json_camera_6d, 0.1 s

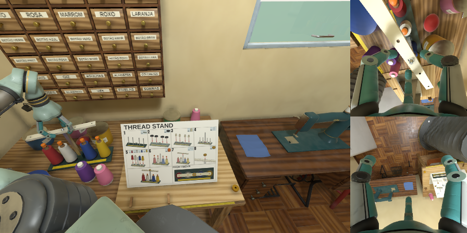R 456 111 70, 0 77 64, -82 -36 43, 142, tips 0 -82 147, 71 41 147, -71 41 147. L -503 61 645, 1 75 66, -37 -61 70, 56, tips 0 37 147, 31 -18 146, -31 -19 147. Base. Camera 1536, 0 -76 -65
{"right": {"position": [0.456, 0.111, 0.070], "rotation": [-0.566, 0.530, -0.631, -0.825, -0.364, 0.433], "gripper": 0.142, "thumb": [0.000, -0.082, 0.147], "index": [0.071, 0.041, 0.147], "middle": [-0.071, 0.041, 0.147]}, "left": {"position": [-0.503, 0.061, 0.645], "rotation": [-0.931, 0.248, -0.270, -0.366, -0.610, 0.703], "gripper": 0.056, "thumb": [0.000, 0.037, 0.147], "index": [0.031, -0.018, 0.146], "middle": [-0.031, -0.019, 0.147]}, "base": [0.000, 0.000, 0.000]}

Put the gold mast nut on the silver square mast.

{"right": {"position": [0.456, 0.111, 0.070], "rotation": [-0.566, 0.531, -0.631, -0.824, -0.365, 0.432], "gripper": 0.142, "thumb": [0.000, -0.082, 0.147], "index": [0.071, 0.041, 0.147], "middle": [-0.071, 0.041, 0.147]}, "left": {"position": [-0.503, 0.058, 0.643], "rotation": [-0.931, 0.248, -0.270, -0.366, -0.610, 0.703], "gripper": 0.058, "thumb": [0.000, 0.037, 0.147], "index": [0.031, -0.018, 0.147], "middle": [-0.032, -0.019, 0.146]}, "base": [0.000, 0.000, 0.000]}
